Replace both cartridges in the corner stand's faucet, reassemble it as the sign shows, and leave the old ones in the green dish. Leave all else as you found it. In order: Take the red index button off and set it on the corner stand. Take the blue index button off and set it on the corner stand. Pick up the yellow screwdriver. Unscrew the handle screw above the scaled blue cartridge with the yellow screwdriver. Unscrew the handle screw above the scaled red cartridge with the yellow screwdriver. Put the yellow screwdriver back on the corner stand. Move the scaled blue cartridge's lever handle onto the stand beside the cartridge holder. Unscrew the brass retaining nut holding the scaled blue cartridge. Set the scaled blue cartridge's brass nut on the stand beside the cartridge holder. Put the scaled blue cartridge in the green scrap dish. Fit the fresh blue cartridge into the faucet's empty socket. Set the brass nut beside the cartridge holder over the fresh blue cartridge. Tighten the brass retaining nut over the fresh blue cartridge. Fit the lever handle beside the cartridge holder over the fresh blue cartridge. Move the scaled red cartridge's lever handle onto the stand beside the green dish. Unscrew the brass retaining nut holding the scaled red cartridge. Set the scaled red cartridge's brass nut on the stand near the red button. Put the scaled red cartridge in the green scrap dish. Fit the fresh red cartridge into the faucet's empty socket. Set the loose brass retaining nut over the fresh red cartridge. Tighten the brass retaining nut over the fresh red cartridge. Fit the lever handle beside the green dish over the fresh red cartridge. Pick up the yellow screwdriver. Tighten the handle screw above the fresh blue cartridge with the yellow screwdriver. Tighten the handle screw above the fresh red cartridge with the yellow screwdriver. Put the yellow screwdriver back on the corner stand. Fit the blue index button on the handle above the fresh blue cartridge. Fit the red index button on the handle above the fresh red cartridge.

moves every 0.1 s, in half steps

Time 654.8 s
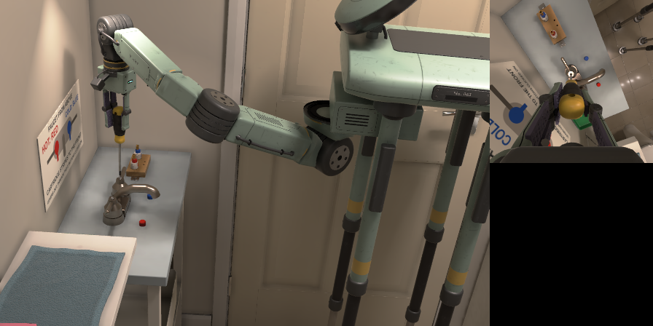C529 R428675612500600500581500442031e491640552

R499502498499608498500e494512500
R499504498500600500500
R500508500500560500500
R502512499500520500500
R500510500
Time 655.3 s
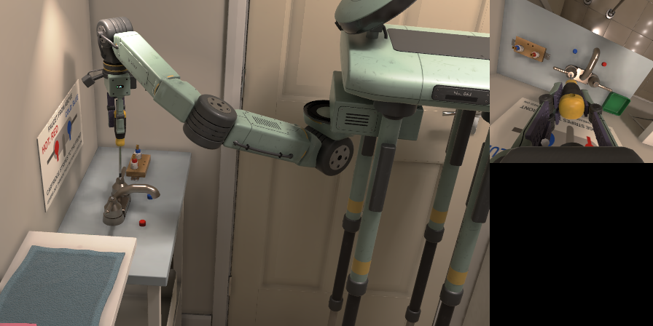C529 R428677612500600500536500407031e490643552

R500504500500500500500
hold
hold
R500504500500458500500
R500504500500416500500
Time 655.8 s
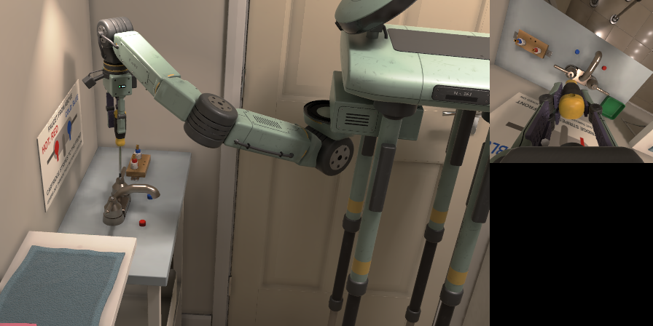C529 R428677612500600500554500416031e490643552

R498504501500400500500
R500504503500398500500
R498504501500400500500
R498504501500406500500
R500504500500440500500
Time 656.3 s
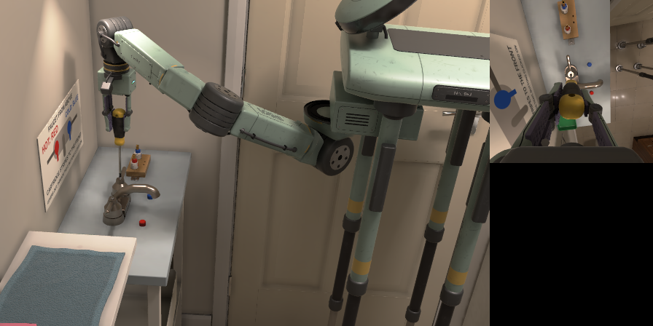C529 R428677613500600500599500487031e493636553

R500504500500478500500
hold
hold
R500478500
R499456498500504500500
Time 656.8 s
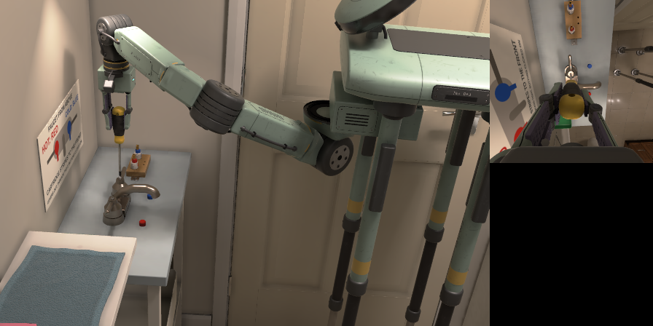C529 R428674613500600500600500491031e493635554

R499454493500536500500
R500470487500570500500
R499486483500592500500
R500494482500606500500e490528488
R500498482500608500500
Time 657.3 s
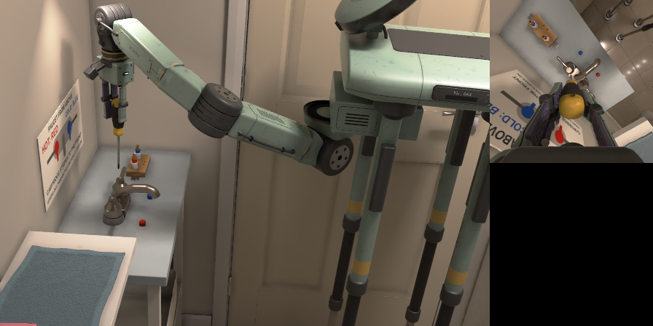C529 R428668609500600500565500424031e492637553

R499500480500610500500
R499500480499610498500
R499500480500614500500
R500500482500612500500
R500500482500608500500e507498489
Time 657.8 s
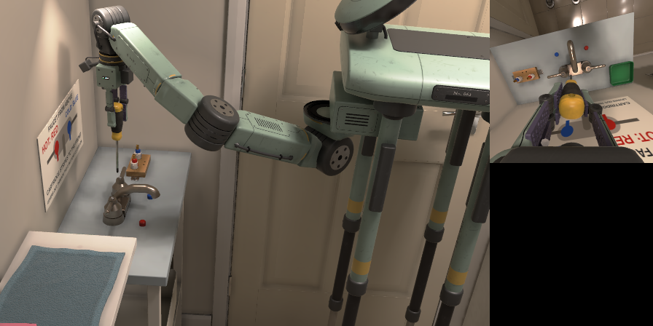C529 R428668603500600500467500406031e491643550

R500500482500610500500e508496491
R500498482498610501500e505502490
R499500480500610500500e508498491
R499500480500612500500e505500490
R499500480500610500500e505502490
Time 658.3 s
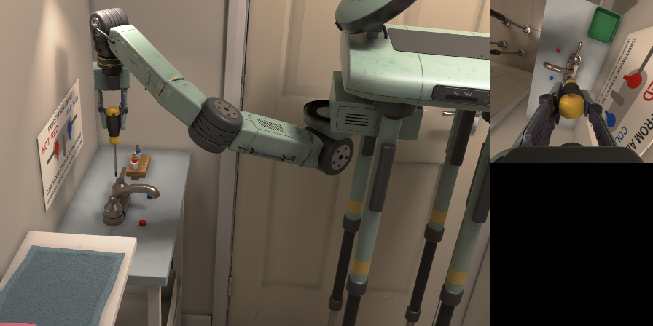C529 R427668598500600500402500482031e493643547

R499500480500610500500e508494491
R500498482500610500500
R500498482500612500500e506500492
R499500480499612498500e509496492
R499500480498610501500e503504492
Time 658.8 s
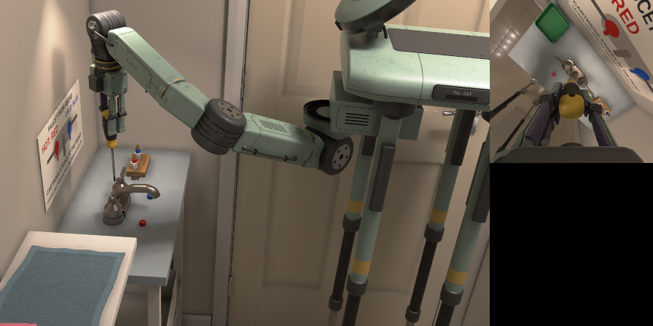C529 R427668592500600500436500577031e495642545

R500500482500610500500e508498491
R500500482500610500500e509494492
R500500484500612500500e502506493
R500508487500602500500
R499524490500564500500
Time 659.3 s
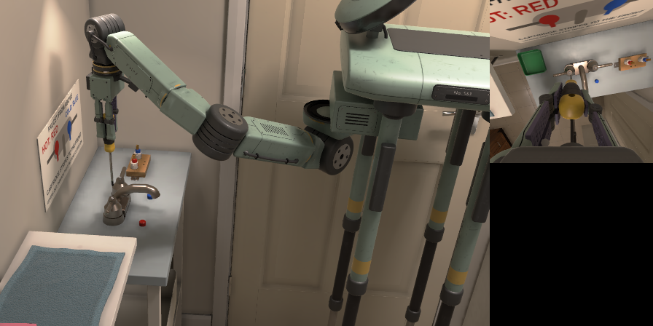C529 R427670588500600500528500596031e496644542

R499536493498526501500
R499530496
R500520497
R500510500
hold
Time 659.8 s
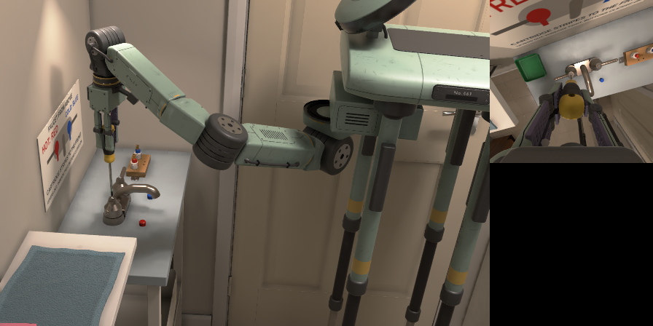C529 R427676587499600500533501594031e496649539

hold
hold
R500502500502502499500
R500506500
R500510500e503498497
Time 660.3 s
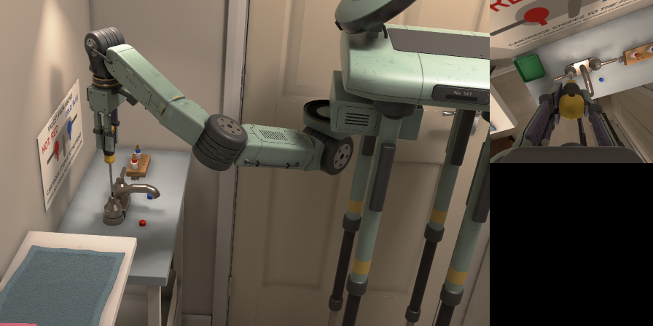C529 R427677587500600500534500594031e496649539

R500512500e507492496
R503506500
R501506502500500500500
hold
hold
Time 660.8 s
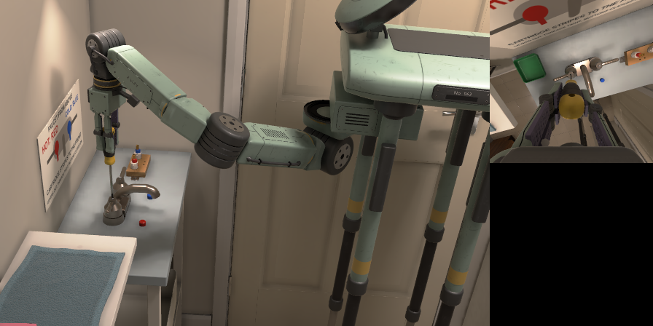C529 R427678587499600500533501594031e497648539

R499506498502452499500
R499506498502402499500
R499506498502386499500
R499504498500386500500
R499504498500386500500
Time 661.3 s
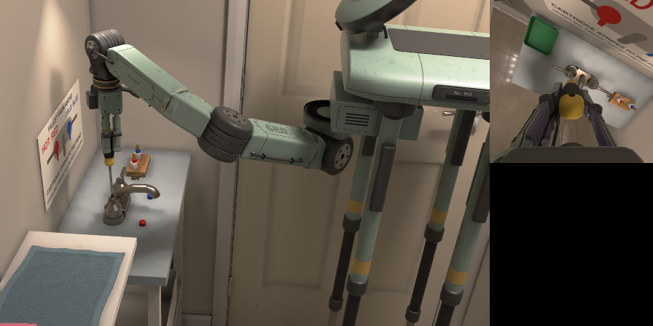C529 R427678587500600500448500585031e498644539

R499504498500384500500
R499504498500382500500
R499504498500386500500
R500504497500384500500e515470505
R502504499500382500500e506490500
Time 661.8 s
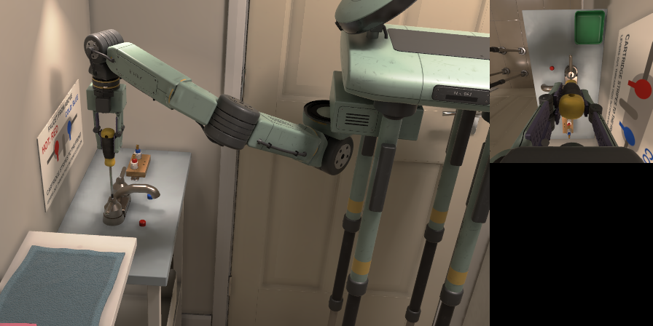C529 R427678586500600500400500492031e501637540

R502504499500384500500
R502504499500388500500e503500497
R502504499500386500500e502504496
R502504499500384500500e503500497
R502504499500386500500e502504496
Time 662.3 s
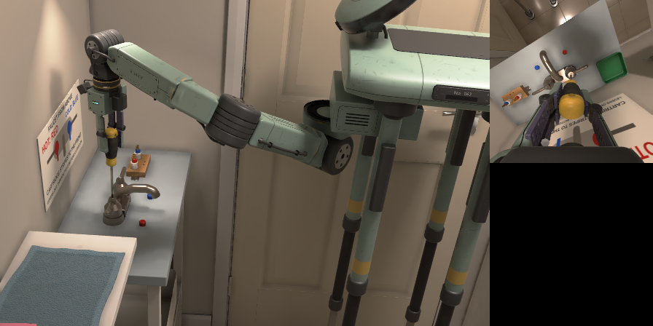C529 R427678586500600500461500408031e502637540

R503504500500386500500
R501504502500386500500e500504497
R501504502500384500500
R501504502500386500500e496508498
R501504502500384500500
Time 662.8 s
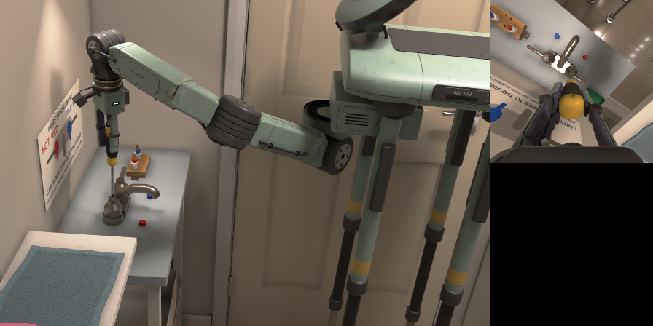C529 R428678587500600500564500423031e502637540

R500504503500384500500e497506500
R498504501500386500500e497504500
R498504501500388500500e497502500
R498504501500384500500e497504500
R498504501500384500500
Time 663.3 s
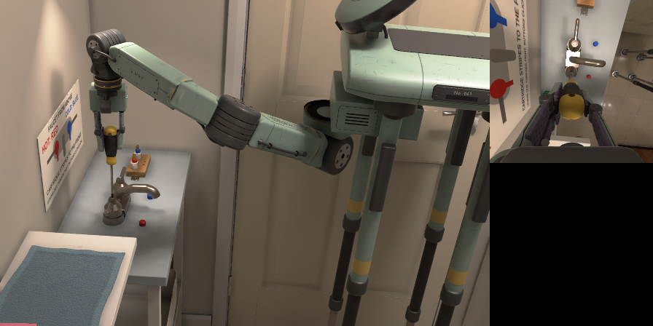C529 R427678587500600500598500521031e502637540

R498502501500396500500
R500494500500440500500
R500488500500494500500
R500488500502552499500
R500494500500594500500
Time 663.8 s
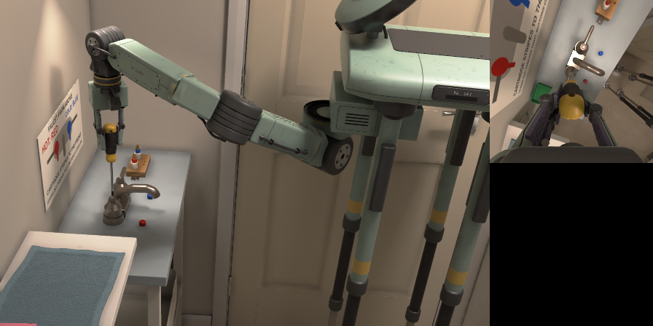C529 R427676587500600501595500530031e502635541

R500498497500610500500
R502500499499612498500
R502500499500614500500
R500500497500612500500
R500500497500612500500
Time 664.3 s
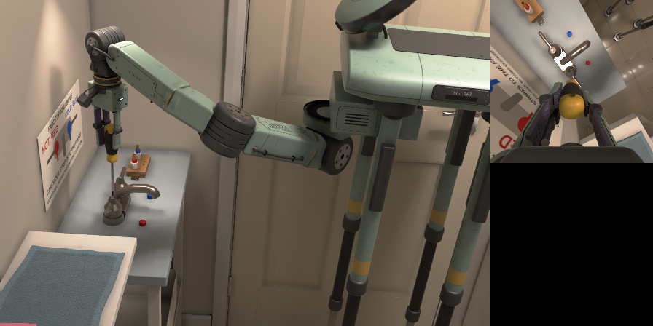C529 R427676587500600500573500431031e500641539

R499500498500614500500
R499500498500614500500
R499500498500612500500
R499500498500616500500e497506500
R497500500500616500500e503494500
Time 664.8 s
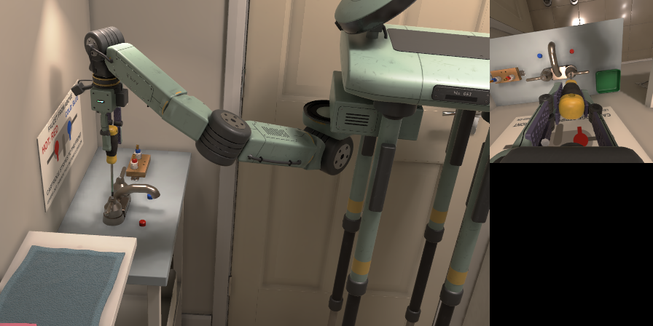C529 R427676586500600500473500404031e497646539

R498500501500614500500
R498500501500612500500e496508501
R497500500500614500500e501496502
R499498498500614500500
R500498500500612500500e497506500
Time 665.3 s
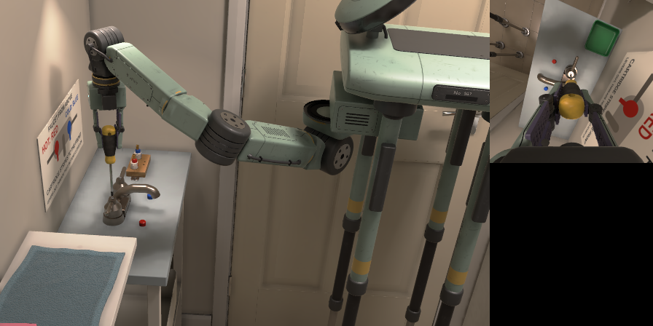C529 R427676586500600500403500478031e497646539

R500502503500614500500e503494500
R500502503500614500500
R500500503500614500500
R498500501500616500500e501494502
R498502501499606498500
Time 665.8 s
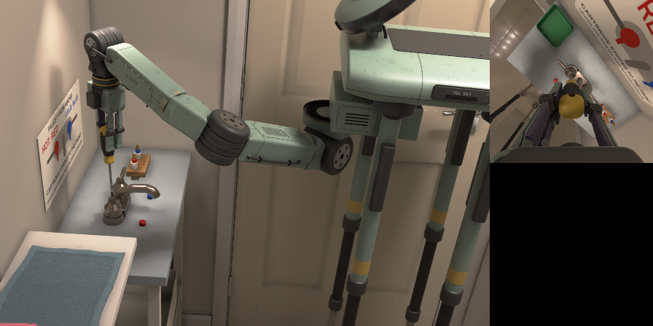C529 R426676587500600500434500575031e497646539

R501506502500564500500
R501514502500524500500
hold
hold
R499504498502450499500
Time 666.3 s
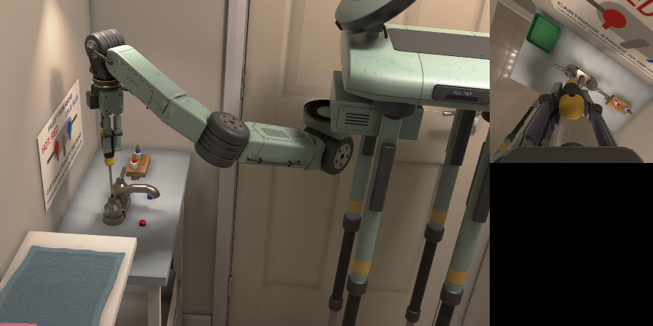C529 R427678587500600500446500584031e497647539

R497504497502402499500e508482501
R500504497500384500500
R502504499500384500500
R502504499500382500500
R500504500500382500500
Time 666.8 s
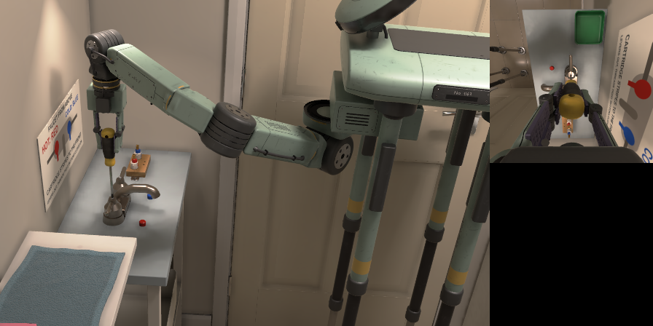C529 R427678586500600500400500492031e500641539

R500504500500384500500
R502504499500386500500
R502504499500384500500e507490499
R502504499500384500500
R500504500500382500500e502502499
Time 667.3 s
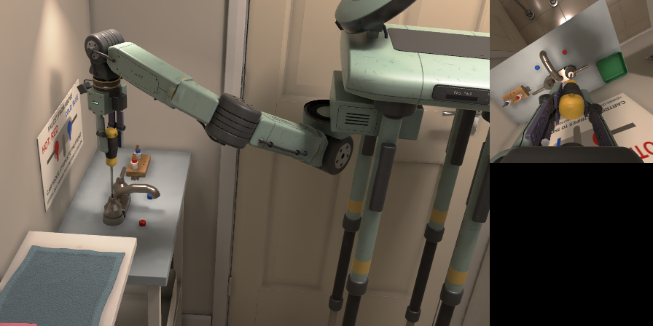C529 R427678586500600500460500408031e502636540

R501504502500384500500
R501504502500382500500e497508497
R501504502500382500500
R501504502500386500500e502500499
R501504502500382500500e499504498
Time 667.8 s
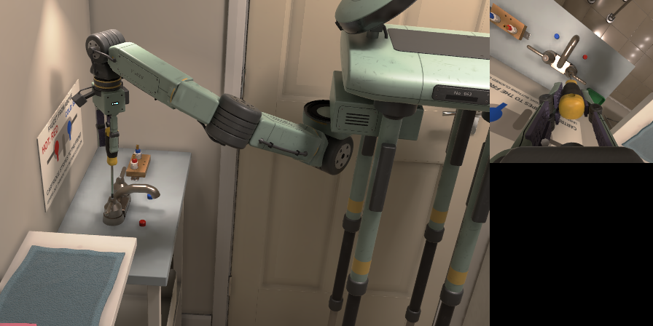C529 R427678587500600500563500422031e502637540

R500504503500382500500e500500500
R498504501500384500500e497504500
R498504501500386500500
R498504501500384500500e497504500
R498504501500384500500
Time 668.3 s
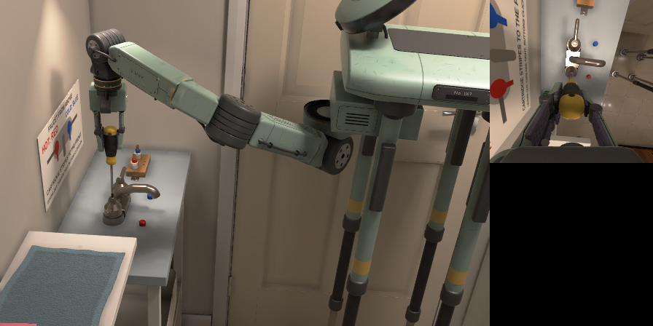C529 R427678587500600500598500520031e502637540

R498504501500394500500e502490506
R498496501500438500500
R500488500500494500500
R500488500500550500500
R502494499500594500500
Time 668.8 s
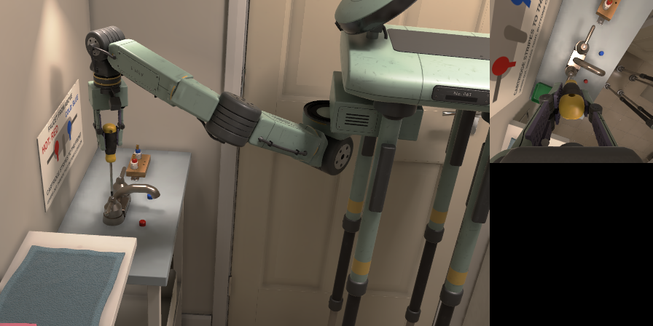C529 R427676587500600500595500531031e502636541

R502498499500610500500
R500500497500614500500
R502500499500614500500
R502500499500616500500e492516497
R499500498500614500500
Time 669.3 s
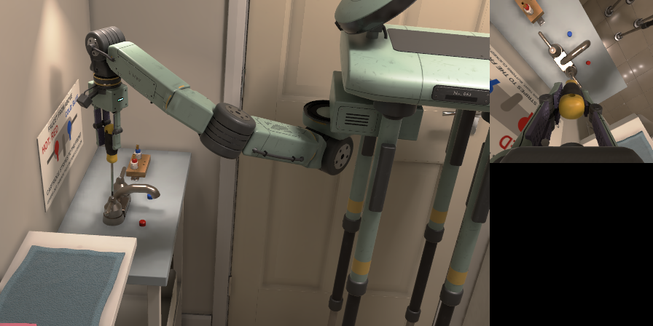C529 R427676587500600500572500430031e500642539

R499500498500612500500
R499502498500612500500
R499500498500614500500
R499500498498612501500e498500501
R497500500500614500500
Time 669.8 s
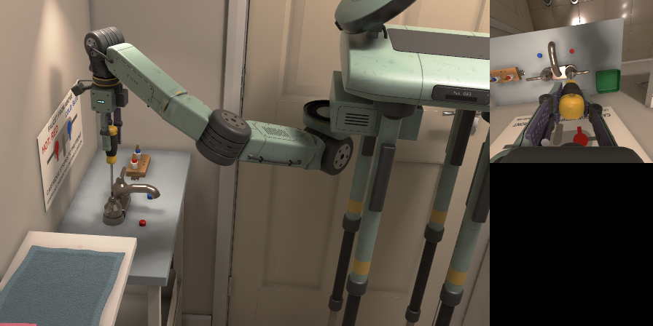C529 R427676586500600500473500404031e498646539

R500498500500614500500e496506501
R498500501500612500500e504496499
R497500500500614500500e504490502
R497500500500616500500
R498500501500614500500e497506500
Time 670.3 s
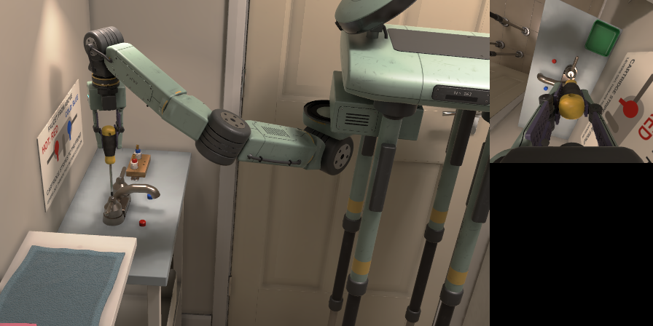C529 R426676586500600500403500477031e497646539

R500500503500616500500e501496502
R501498502500616500500
R500500500500614500500e497504500
R498502501500612500500e501492502
R500502503500606500500
